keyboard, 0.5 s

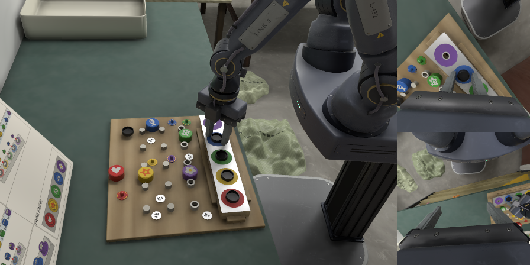R 194 374 972, 0 100 0, -2 0 -100, 110. L 92 633 689, 0 100 0, 80 0 -59, 37. Base. Camera 679, 5 67 74, 100 -7 0

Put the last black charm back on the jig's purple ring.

L> a31 r19 w4
